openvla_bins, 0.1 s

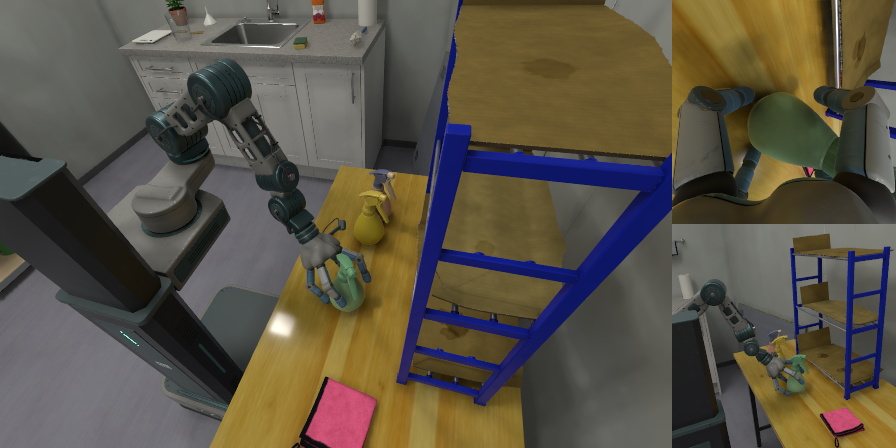R 23 166 836, 55 82 16, -17 30 -94, 108, tips 0 -63 157, 64 0 158, 0 64 158, -63 0 157. Camera 771, -7 -68 -73

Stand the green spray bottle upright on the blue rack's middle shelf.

128 128 128 128 128 128 155 128 128 128 128 128 128 128 128 128 128 128 128
